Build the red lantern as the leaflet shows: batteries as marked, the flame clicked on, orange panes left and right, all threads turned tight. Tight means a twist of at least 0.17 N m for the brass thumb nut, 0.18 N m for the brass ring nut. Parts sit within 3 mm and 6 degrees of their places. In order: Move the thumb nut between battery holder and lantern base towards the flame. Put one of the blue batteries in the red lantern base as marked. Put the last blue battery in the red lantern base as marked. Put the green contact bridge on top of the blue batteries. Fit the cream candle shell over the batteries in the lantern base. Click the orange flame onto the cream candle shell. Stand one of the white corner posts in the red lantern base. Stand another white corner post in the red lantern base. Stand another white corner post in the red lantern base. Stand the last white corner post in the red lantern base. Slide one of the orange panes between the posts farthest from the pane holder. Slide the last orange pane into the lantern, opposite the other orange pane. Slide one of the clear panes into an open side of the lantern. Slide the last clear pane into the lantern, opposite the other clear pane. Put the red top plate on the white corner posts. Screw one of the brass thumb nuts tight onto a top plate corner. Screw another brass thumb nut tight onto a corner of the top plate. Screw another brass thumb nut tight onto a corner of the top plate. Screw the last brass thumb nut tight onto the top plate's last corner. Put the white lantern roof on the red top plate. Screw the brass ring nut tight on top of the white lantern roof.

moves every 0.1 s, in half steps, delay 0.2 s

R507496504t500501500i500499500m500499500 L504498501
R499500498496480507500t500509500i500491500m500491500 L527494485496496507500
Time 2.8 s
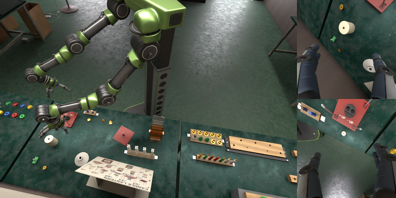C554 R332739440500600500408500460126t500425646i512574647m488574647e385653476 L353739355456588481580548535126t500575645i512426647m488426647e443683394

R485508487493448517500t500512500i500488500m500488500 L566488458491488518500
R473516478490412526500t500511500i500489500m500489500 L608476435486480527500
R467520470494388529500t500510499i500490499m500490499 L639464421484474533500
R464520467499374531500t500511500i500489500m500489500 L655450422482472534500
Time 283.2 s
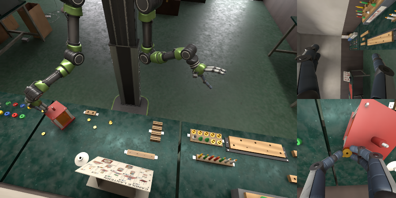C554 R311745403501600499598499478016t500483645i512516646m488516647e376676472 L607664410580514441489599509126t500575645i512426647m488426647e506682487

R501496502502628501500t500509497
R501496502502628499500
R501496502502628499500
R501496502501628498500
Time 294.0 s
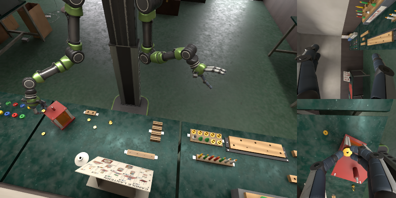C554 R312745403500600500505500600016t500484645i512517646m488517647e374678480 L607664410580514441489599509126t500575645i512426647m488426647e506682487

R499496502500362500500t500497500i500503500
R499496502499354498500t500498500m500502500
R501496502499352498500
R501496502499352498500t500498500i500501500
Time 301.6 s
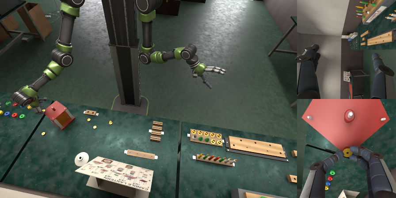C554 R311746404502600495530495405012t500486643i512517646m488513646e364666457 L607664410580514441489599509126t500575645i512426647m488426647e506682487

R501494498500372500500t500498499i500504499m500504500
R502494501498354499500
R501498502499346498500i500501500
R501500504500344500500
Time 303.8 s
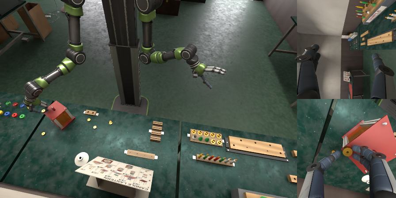C554 R311745403504600502592496540029t500476645i512522647m488523647e377677477 L607664410580514441489599509126t500575645i512426647m488426647e506682487

hold
R501500504501496498500t500504500i500495500m500495500
R501500504501494498500t500505500m500494500
Ri500495500
Rt500505500i500494500m500494500
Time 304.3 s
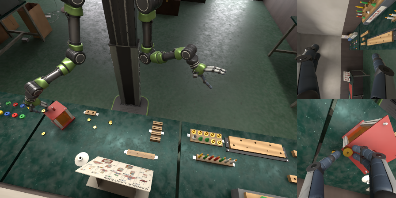C554 R311745403504600502592496540028t500477645i512522647m488522647e377677477 L607664410580514441489599509126t500575645i512426647m488426647e506682487

R499498502500500500500t500505500i500494500m500499500
R499500502t500505500i500499499
R499500502500502500500t500506498i500494498m500493498
R499500502500504500500t500518491i500484493m500482493
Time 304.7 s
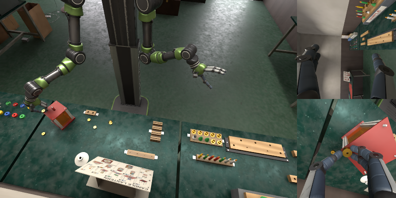C554 R311745403505600502591495542017t500482646i512517648m488517647e377677477 L608664410580514441489599509126t500575645i512426647m488426647e506682487

R499500504500514500500t500528483i500474488m500473487
R499500504500524500500t500531481i500472486m500472486
R499498504500534500500m500472486
R499498504500538500500t500529483
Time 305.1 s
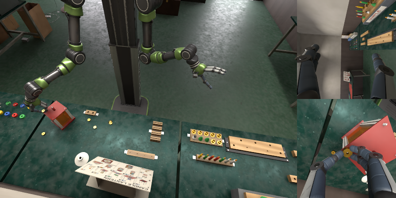C554 R311746403505600502592495538013t500485644i512516646m488516647e377677477 L607664410580514441489599509126t500575645i512426647m488426647e506682487

R499496504499530502500
Rm500474487
hold
R501498504500504500500
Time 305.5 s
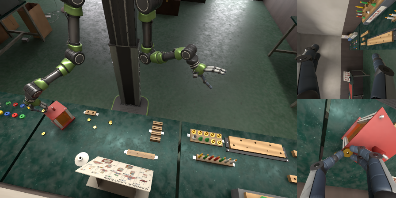C554 R311746403505600501597495522012t500486644i512516646m488515646e376677475 L607664410580514441489599509126t500575645i512426647m488426647e506682487

hold
hold
R501498504500520500500
R501498504500538500500
R501498504500554500500
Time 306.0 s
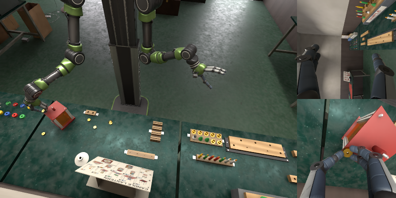C554 R311746403505600501598495520012t500485644i512516646m488515646e376677475 L607664410580514441489599509126t500575645i512426647m488426647e506682487

R501498504500558500500
R501496504499544502500
hold
hold
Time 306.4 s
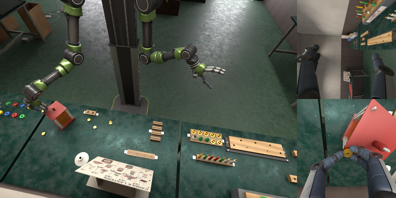C554 R311746403506600500600494497012t500485644i512516646m488515646e375676472 L607664410580514441489599509126t500575645i512426647m488426647e506682487

hold
hold
hold
Rt500515493i500485495m500486495
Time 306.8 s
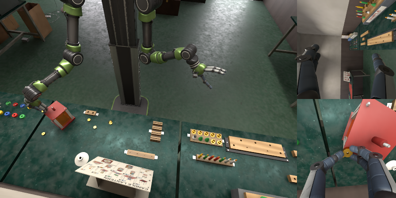C554 R311746403505600499599495487013t500485644i512516646m488515646e375675471 L607664410580514441489599509126t500575645i512426647m488426647e506682487

Rt500499500i500499500m500499500
R501498502500502500500t500499500i500501500m500501500
R499498502t500498500i500503500m500503500
Rt500498500i500504500m500503500
R499496502t500495500i500505500m500506500
R499486502t500493501i500505500m500506500
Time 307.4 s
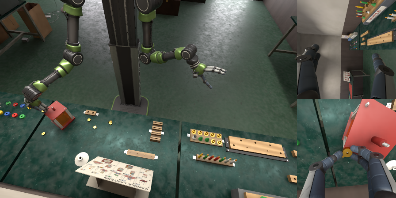C554 R311746403505600499599495486018t500482644i512518647m488517647e375675471 L607664410580514441489599509126t500575645i512426647m488426647e506682487

R501472496500498500500t500495501i500503500
R501466475500486500500m500502500
R500468450499468502500
R490478412499444504500
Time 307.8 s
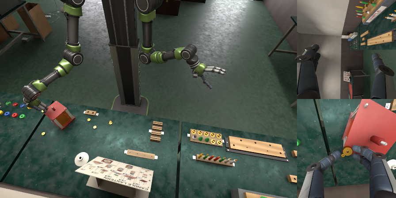C554 R311744403505600499599495486030t500476645i512523647m488523647e375675471 L607664410580514441489599509126t500575645i512426647m488426647e506682487

R479488384498424506500
R468496372498416508500
R458500378498418508500
R459508403496438505500
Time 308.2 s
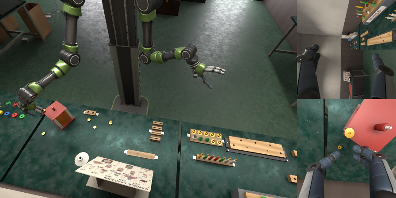C554 R309740389503600501599497516030t500476645i512523647m488523647e372672465 L608664411580514441489599509126t500575645i512426647m488426647e506682487

R466516430497462503500
R477514462
R490508483498492501500
hold
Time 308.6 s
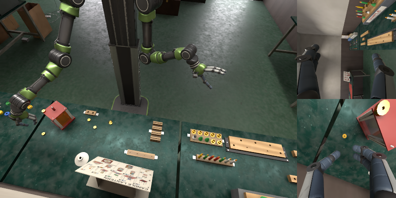C554 R303742374501600501588499547030t500476645i512523647m488523647e364663453 L607664410580514441489599509126t500575645i512426647m488426647e506682487

hold
hold
hold
hold
R499506504e499504498 L501506502e501506498
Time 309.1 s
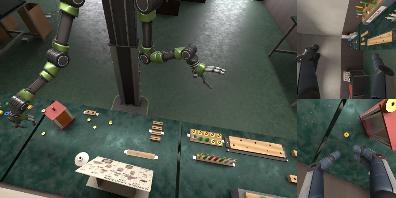C554 R302743372500600500587500549030t500476645i512523647m488523647e362661450 L607664411580514441489599509126t500575645i512426647m488426647e506682487

R499518504e499516498 L501518502e501518498
R501532504e499532498 L501534502e501536498
R501548502e497542495 L501550502e500546500
R501562502e496546493 L499564502e495554503
R502562501e496548493 L499564502e497556503
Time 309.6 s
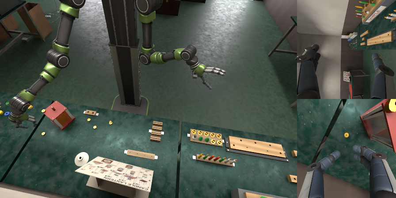C554 R302746372500600500587500549030t500476645i512523647m488523647e362663450 L607666410580514441489599509126t500575645i512426647m488426647e506684487

R500558500e497552495 L499560502e498556501
R499554502e499554498 L501556502e500556500
R501554502e499554498 L501556502e501556498
R501554502e499554498 L501556502e500556500
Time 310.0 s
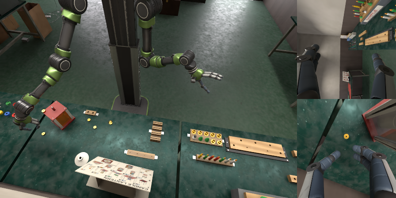C554 R302755372500600500587500549030t500476645i512523647m488523647e362671449 L607676410580514441489599509126t500575645i512426647m488426647e505693487

R501554502e499554496 L501556502e500556500
R501554502e499554498 L501554502e501556498
R499552502e499554498 L501554502e502556499
R499552502e499554498 L501552502e502556499
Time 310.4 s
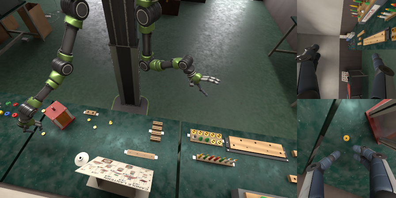C554 R302764372500600500587500549030t500476645i512523647m488523647e362679449 L607685410580514441489599509126t500575645i512426647m488426647e505702487

R499552502e499554498 L501554502e502556499
R501554502e499554498 L499554502e500556500
R501550502e501556498 L499552502e502556499
R501540502e503558503 L499542502e505554495
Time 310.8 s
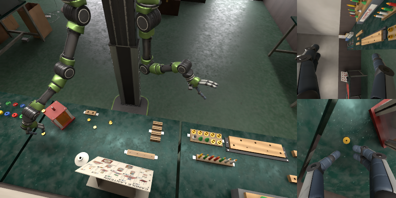C554 R302773372500600500587500549030t500476645i512523647m488523647e362688449 L607694410580514441489599509126t500575645i512426647m488426647e505710487

R501524502e501542502 Le505538495
hold
hold
hold
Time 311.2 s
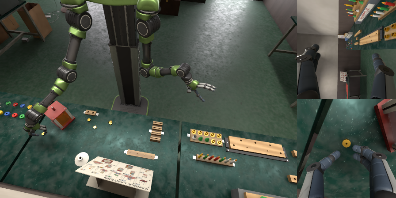C554 R302780372500600500587500549030t500476645i512523647m488523647e362697450 L607701410580514441489599509126t500575645i512426647m488426647e506719487

hold
R492506512500508500500
R487516523500516500500
R487526525500516500500
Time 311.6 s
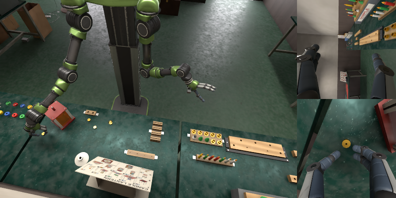C554 R302781372500600500587500549030t500476645i512523647m488523647e363698450 L607701410580514441489599509126t500575645i512426647m488426647e506720487

R491532518500512500500
R495532509
R499528504 L501500502
R499518502
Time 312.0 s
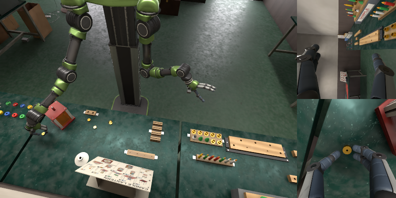C554 R300785375500600500591500542030t500476645i512523647m488523647e361697450 L607701410580514441489599509126t500575645i512426647m488426647e506720487

hold
hold
hold
hold
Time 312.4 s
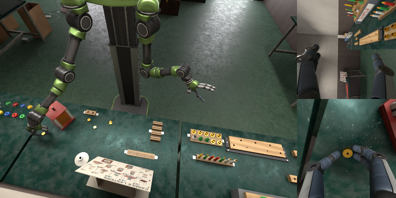C554 R300788375500600500591500541030t500476645i512523647m488523647e360695448 L607701410580514441489599509126t500575645i512426647m488426647e506720487

hold
Rt500505500i500495500m500494500
R501500502
Ri500495500
Rt500505500i500494500m500494500
Rt500505500i500495500m500494500
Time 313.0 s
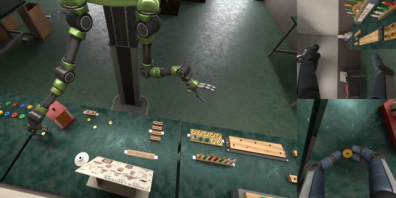C554 R300788375500600500591500541023t500480645i512520647m488520647e360695448 L607701410580514441489599509126t500575645i512426647m488426647e506720487

Rt500505500i500494500
Rt500501499i500498499m500498499
Rt500505498i500496498m500496498
Rt500508496i500494497m500493497
Ri500493497
Rt500509497
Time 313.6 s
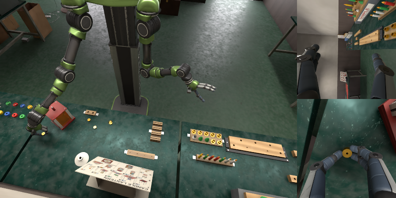C554 R300788375500600500591500541017t500482646i512517647m488517647e360695448 L608701410580514441489599509126t500575645i512426647m488426647e506720487

hold
hold
hold
R501496502 L499496502
R501488502e502490501 L499488502e500488500
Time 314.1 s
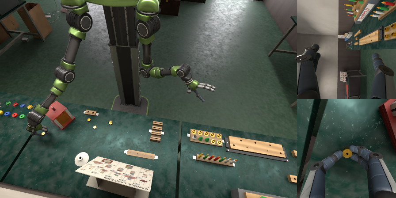C554 R300788375500600500591500541016t500483645i512516646m488516646e360695448 L607701410580514441489599509126t500575645i512426647m488426647e506720487

R501472502e500474500 L501474502e500474500
R501454502e500458500 L501456502e500458500
R501440502e503452503 L501442502e503448497
R501432502e503450505 L501434502e505444495
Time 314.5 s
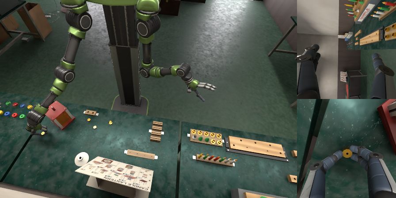C554 R300786375500600500591500541016t500483645i512516646m488516646e360694448 L607699410580514441489599509126t500575645i512426647m488426647e506718487

R501432502e503448505 L501434502e505444495
R501434502e501446502 L501438502e503444497
R499442502e499442498 L501444502e500444500
R499442502e499442498 L501446502e500444500
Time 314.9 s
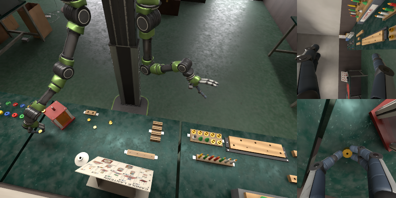C554 R300776376500600500591500541016t500483645i512516646m488516646e361687449 L607689410580514441489599509126t500575645i512426647m488426647e507710486

R499444502e499442498 L501446502e500444500
R501442502e501444498 L501444502e500444500
R501442502e499442498 L501444502e500444500
R501442502e499442498 L501444502e500444500
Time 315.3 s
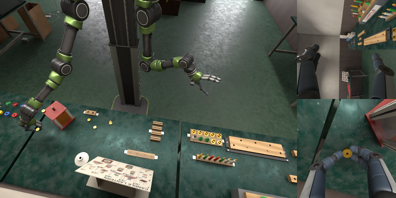C554 R300767376500600500591500541016t500483645i512516646m488516646e361678449 L607680410580514441489599509126t500575645i512426647m488426647e507701486

R501442502e499440498 L501444502e500444500
R501442502e499440498 L501444502e500444500
R501444502e497438495 L499446502e499442502
R501452502e494432490 L499454502e495442505
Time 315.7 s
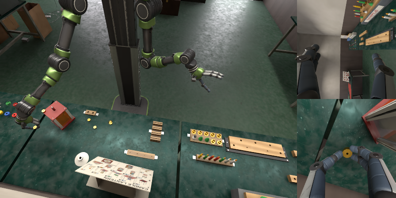C554 R300759376500600500591500541016t500483645i512516646m488516646e361670449 L607672410580514441489599509126t500575645i512426647m488426647e507693486

R499464502e493442490 L501466502e495454505
hold
hold
hold
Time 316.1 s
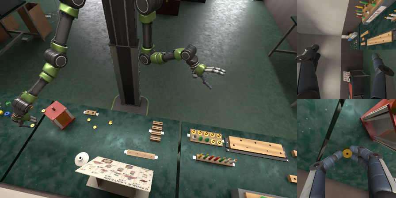C554 R300751376500600500591500541016t500483645i512516646m488516646e360660448 L607665410580514441489599509126t500575645i512426647m488426647e506684487

hold
hold
B503507497
B509520492
B514532487
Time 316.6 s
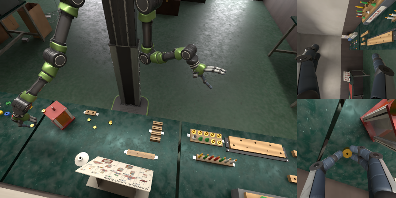C554 R300751376500600500591500541016t500483645i512516646m488516646e360658448 L607664410580514441489599509126t500575645i512426647m488426647e506682487

B516535485
B513529488
B507515494
R491500508 L487490511
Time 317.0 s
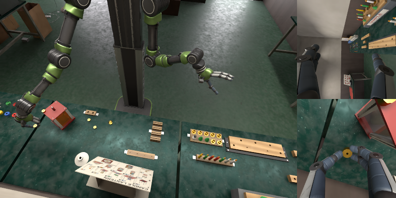C554 R307750374500600500593500538016t500483645i512516646m488516646e368658445 L616664397577514438489599509126t500575645i512426647m488426647e516682478

hold
hold
hold
hold
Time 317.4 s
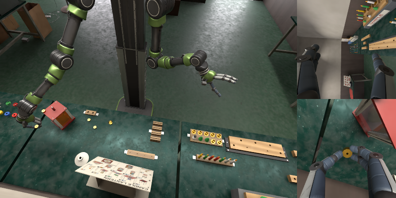C554 R309751373500600500593500537016t500483645i512516646m488516646e371658443 L617664395577514438489599509126t500575645i512426647m488426647e518682476

hold
hold
hold
hold
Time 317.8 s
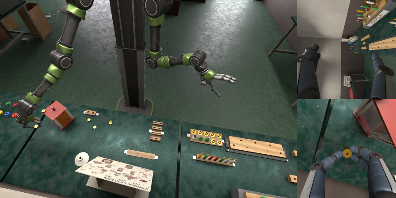C554 R309751373500600500593500537016t500483645i512516646m488516646e371658443 L617664395577514438489599509126t500575645i512426647m488426647e519682476

hold
hold
hold
hold
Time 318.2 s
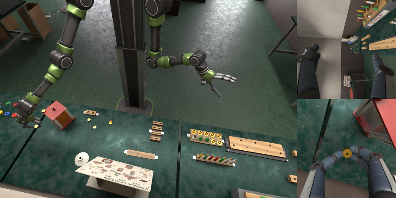C554 R308751374500600500593500537016t500483645i512516646m488516646e371658443 L616664395577514438489599509126t500575645i512426647m488426647e519682476

R532484503500490500500
R562472507500480500500
R593462524500470500500
R605452540500464500500
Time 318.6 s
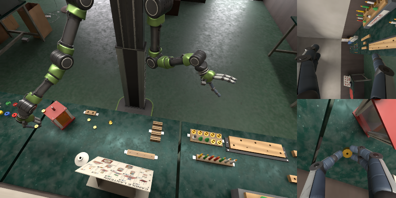C554 R310750374500600500592500539016t500483645i512516646m488516646e372659444 L617664395577514438489599509126t500575645i512426647m488426647e519682476

R604450559500464500500
R592454570500466500500
R570472568501476498500
R546490557501484498500
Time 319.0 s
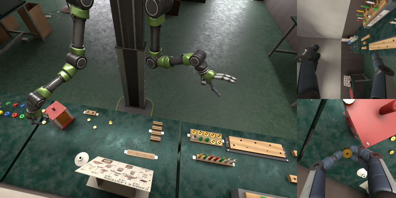C554 R325743380500600500583500555016t500483645i512516646m488516646e385672459 L617664395577514438489599509126t500575645i512426647m488426647e519682476

R525500536
R511502520
hold
hold
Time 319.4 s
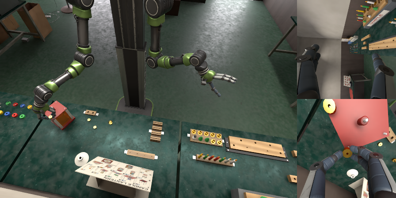C554 R333741388500600500578500562016t500483645i512516646m488516646e393678470 L617664395577514438489599509126t500575645i512426647m488426647e519682476

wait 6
R499500502
R501502502
R501506504
R501510504
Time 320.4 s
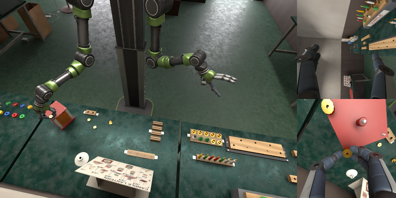C554 R333741388500600501578499563016t500483645i512516646m488516646e394678471 L617664395577514438489599509126t500575645i512426647m488426647e519682476

R501512504
R499514504
R499514502
R499512502
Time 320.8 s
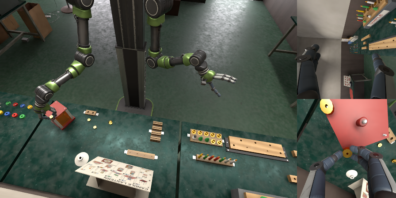C554 R333743389500600500578499563016t500483645i512516646m488516646e394678471 L617664395577514438489599509126t500575645i512426647m488426647e519682476

R499512502
hold
R501504502
hold
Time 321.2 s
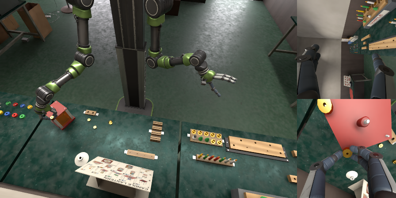C554 R333745389500600501578499563016t500483645i512516646m488516646e393678471 L617664395577514438489599509126t500575645i512426647m488426647e519682476

hold
R499500502500540500500
R501498504500578500500
R499498504500610500500
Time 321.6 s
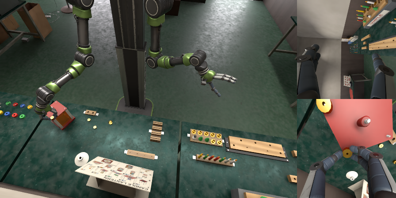C554 R333745389500600500578500563016t500483645i512516646m488516646e393678471 L617664395577514438489599509126t500575645i512426647m488426647e519682476

R499498504499622502500
R499498504499628502500
R501498504501630502500
R501498504501630502500
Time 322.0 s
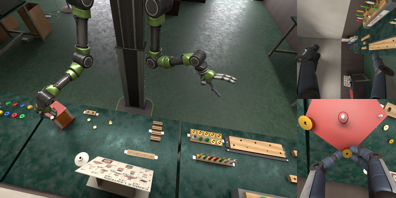C554 R333745389502600500599498511016t500483645i512516646m488516646e392677466 L617664395577514438489599509126t500575645i512426647m488426647e519682476

R501498504501630502500
R501498504502630501500
R501498504502630501500
R501498504502630499500
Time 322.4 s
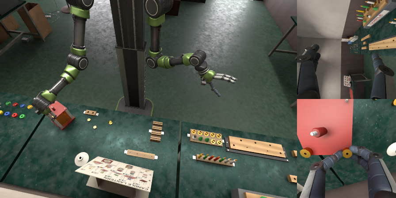C554 R333745389500600499583499444016t500483645i512516646m488516646e388672456 L617664395577514438489599509126t500575645i512426647m488426647e519682476

R501498504502630499500
R503498503502630499500
R503498503502628499500
R503498503501628498500
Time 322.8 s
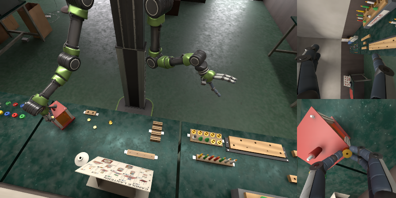C554 R333746389500600499526499404016t500483645i512516646m488516646e380663445 L617664395577514438489599509126t500575645i512426647m488426647e519682476

R503498503501628498500
R503498503501630498500
R501498502501630498500
R501498502501630498500t500508497i500495499m500493498
